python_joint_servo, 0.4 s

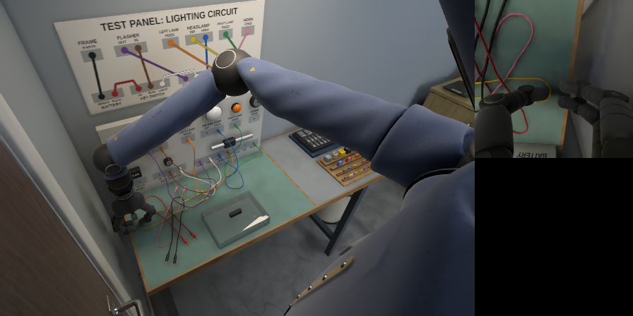R joints 91 -4 -124 74 -58 10 89, 784 171 24, -1 0 -100, 15 99 0, 15, tips 0 -19 158, 15 18 160, -15 18 160. Torso joints 865. Base. Camera 110 247 912, 57 -47 -68, -62 -79 3
arm.servo_j([1.595, -0.065, -2.160, 1.297, -1.005, 0.174, 1.558])
arm.gripper.move(0.015)
arm.move_thumb(0.000, -0.019, 0.158)
arm.move_index(0.015, 0.018, 0.160)
arm.move_middle(-0.015, 0.018, 0.160)
torso.move(0.865)
base.move(0.000, 0.000, 0.000)

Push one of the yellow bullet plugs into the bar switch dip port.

arm.servo_j([1.594, -0.067, -2.177, 1.294, -0.985, 0.178, 1.490])
arm.move_thumb(0.000, -0.020, 0.158)
